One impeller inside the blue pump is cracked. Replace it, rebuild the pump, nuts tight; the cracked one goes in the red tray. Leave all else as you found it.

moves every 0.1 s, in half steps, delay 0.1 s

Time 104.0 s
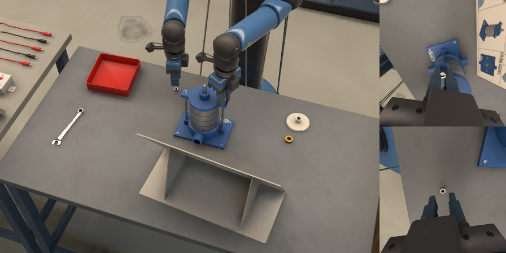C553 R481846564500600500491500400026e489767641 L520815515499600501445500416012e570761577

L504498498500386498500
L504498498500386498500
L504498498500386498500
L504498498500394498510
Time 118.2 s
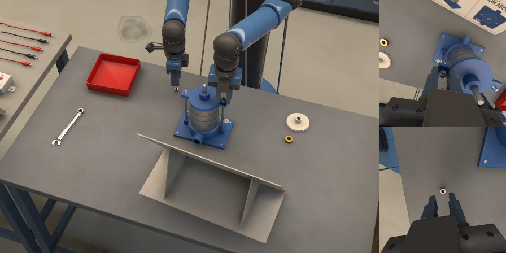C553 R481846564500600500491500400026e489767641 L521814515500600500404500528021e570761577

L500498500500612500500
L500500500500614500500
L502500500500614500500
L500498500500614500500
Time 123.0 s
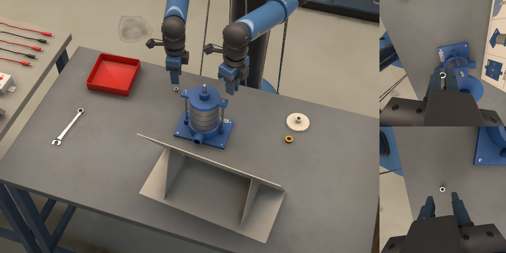C553 R482838563501600500479500402050e489767642 L529814525500600500426500432012e579765587

R524412458498556492500 L520538528500570500500
R530416448498564492500 L518538524500572500500
R534420440496568492500 L518540524500572500500
R535428436494572492500 L518540522500570500500
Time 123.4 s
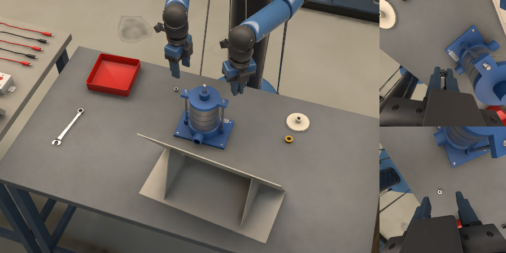C553 R488819552506600495436500423052e488767634 L533823531500600500402500481012e583767593

R537436430492574494500 L518542522500570500500
R539440426492572494500 L516542520500572500500
R543444422492570494500 L514544520500572500500
R543454418492566496500 L512546518500572500500
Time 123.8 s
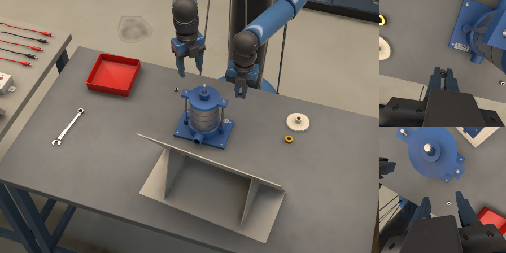C553 R496806538505599487408500462052e489767625 L536832535500600500404500529012e586767597

R543470418492556498500 L512548516500570500500
R539488426494546498500 L512552514500570500500
R528508450494532500500 L512560514500572500500
R512522476496518500500 L510564512500568500500
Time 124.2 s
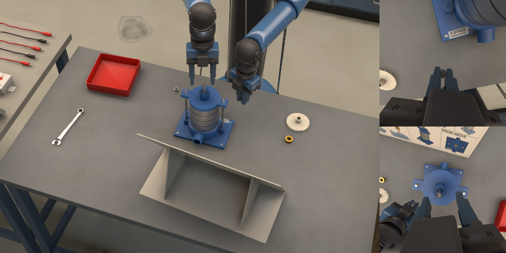C553 R505802520499598480400499503052e493763608 L540845539500600501439500579012e588767599

R502516494 L506558508500552500500
L502548506498534500500
L500534502498518500500
L500520500500506500514
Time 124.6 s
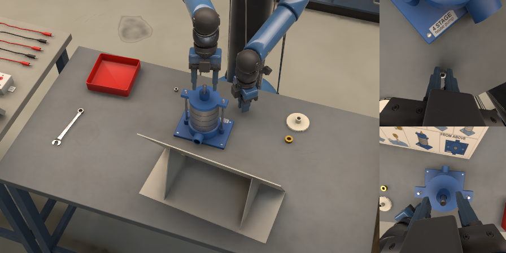C553 R506804519499598480400500506052e493763608 L540856540501600500464500593012e587767597

L500508500
L500502500
hold
hold
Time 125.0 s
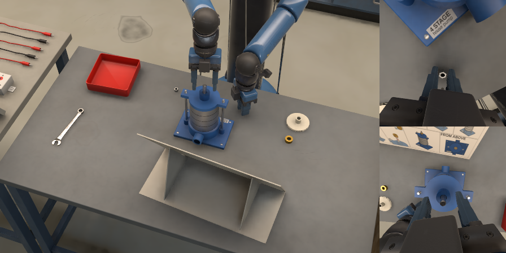C553 R506804519499598480400500506052e493763608 L540858540501600500464500593026e586767597

hold
R500500500
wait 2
R500512500 L500490500
R500524500 L500476500
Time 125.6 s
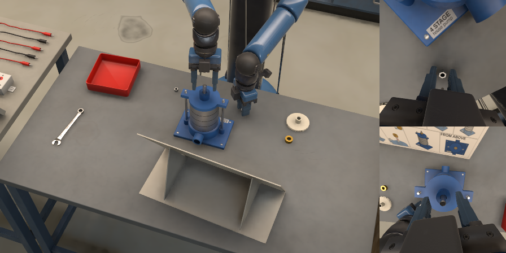C553 R506805519499598479400500506052e493763608 L540857540501600500464500593026e586767597

R500534500 L500458502
R500538500 L500446502
R500532500 L500454500
R502520500 L502472500
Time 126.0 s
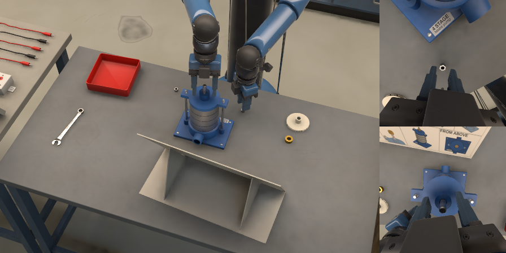C553 R506813519499598480400500506052e493763609 L540848540500600500464500593026e589767600

R502510500 L500486500
R500502500
hold
R500498500500500500460
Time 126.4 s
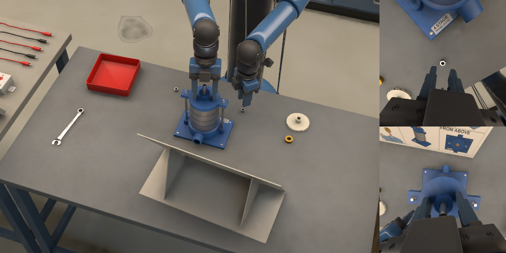C553 R506814519499598480400500506052e493763609 L540845540501600500464500593026e589767600

R500500500500500500460
R500500500500500500460
hold
R500498500500500500462
hold
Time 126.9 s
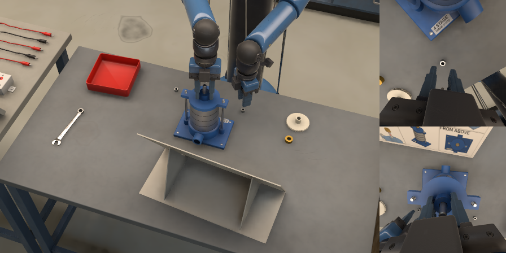C553 R506815519499598480400500506033e493763609 L540845540501600500464500593026e589767600

hold
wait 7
R500480500
R500460500 L500496500500500502495
R502430498 L496484500498498504500
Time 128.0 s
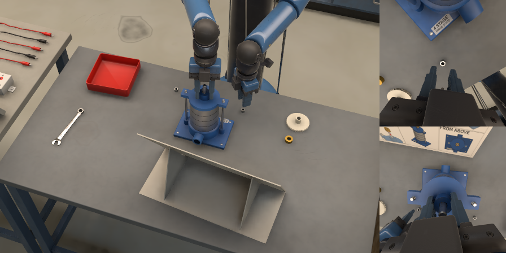C553 R506814519499598480400500506032e493763609 L540845540501600500464500593026e589767600

R500410500 L490468500496496508500
R494414506 L476446496492494518500
R482430512 L460432492490490524500
R452454528 L450434490488488528500
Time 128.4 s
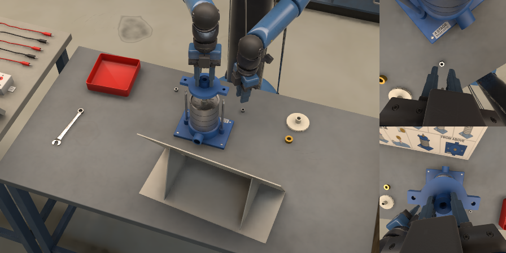C553 R505796519499598480400500506032e493762607 L536836539490599496460500592021e592767604

R424474547 L446442490486488530500
R412496557500498500500 L442446490484486530500
R412514557 L442448490484486530500
R418536553 L444450488482488530500
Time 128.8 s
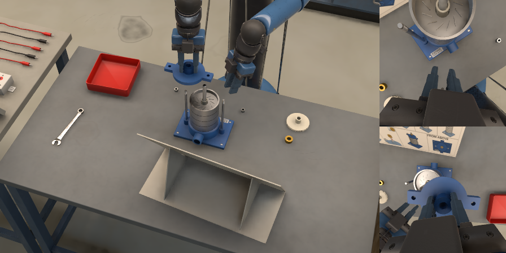C553 R488793529499598480400500505032e488765617 L524823536470594483451500587021e595767607

R426552549500498502500 L440450486482488528500
R436566542 L436448485482488528500
R446576534500498500500 L434446485482490526500
R454586528500498500500 L446458488488492518500
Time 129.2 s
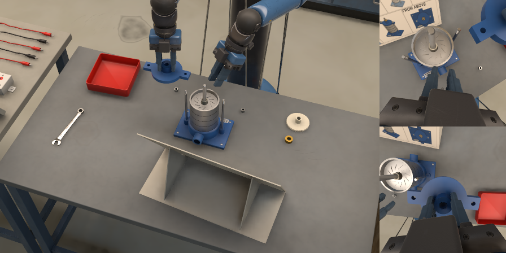C553 R473807539499598480400500504032e487767629 L510812533453582467443500582021e595767607

R462592524500498500500 L462472492494496510500
R472596520500498500500 L482486498496498506500
R480598516 L498496500
R488598512500498502500
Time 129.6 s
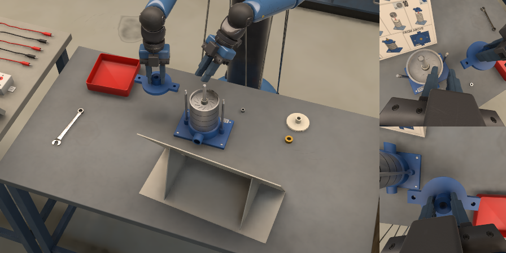C553 R465829544500598480400500502032e487767633 L503807532449577462441500580021e594767605

R494596508
R498580504
R500558502
R500536500
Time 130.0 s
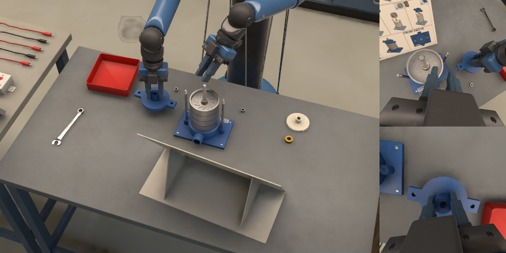C553 R463847545499598480400499501031e486767630 L503806531448577462441500580021e594767605

R502522500500498500521
R502508500
hold
hold
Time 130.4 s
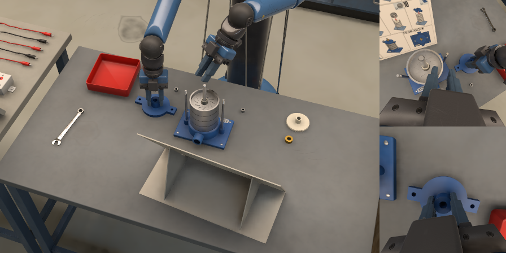C553 R463854545500598479400500500035e486767628 L503806531448577462441500580021e594767605

hold
hold
hold
hold
